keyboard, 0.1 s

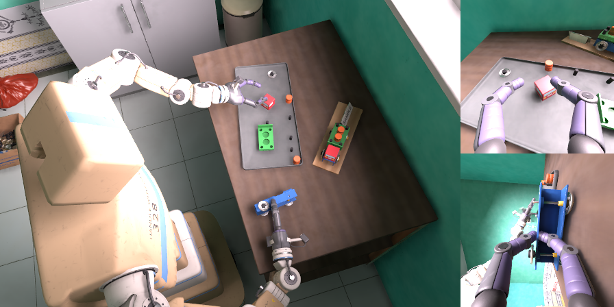R 61 1204 396, -11 1 99, 2 100 0, 0, tips 0 -6 145, 0 7 146. L 34 1183 811, 84 44 32, 35 1 -94, 45, tips 0 31 146, 0 -30 147. Base. Camera 1257, -6 90 43, 100 6 0

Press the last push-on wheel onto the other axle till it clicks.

L> d1 f7 w21 q2
